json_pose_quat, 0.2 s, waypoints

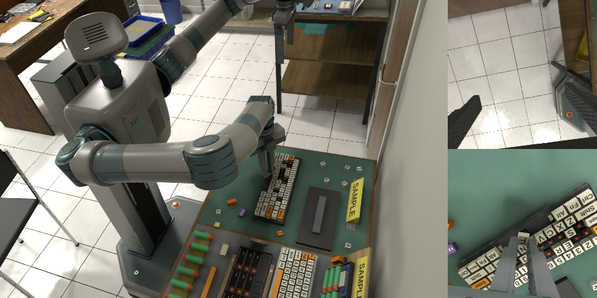R 501 69 69, 7 -7 -99, 65 76 -1, 14. L 443 506 268, 0 0 -100, 0 -100 0, 128. Base. Camera 768 -665 972, -35 62 -70, 92 38 -13
{"right": {"position": [0.501, 0.069, 0.069], "rotation": [0.045, 0.343, 0.938, -0.023], "gripper": 0.014}, "left": {"position": [0.443, 0.506, 0.268], "rotation": [0.000, -1.000, 0.000, 0.001], "gripper": 0.128}, "base": [0.000, 0.000, 0.000]}

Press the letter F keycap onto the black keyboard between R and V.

{"right": {"position": [0.544, 0.103, 0.057], "rotation": [0.052, 0.021, 0.998, -0.001], "gripper": 0.011}}
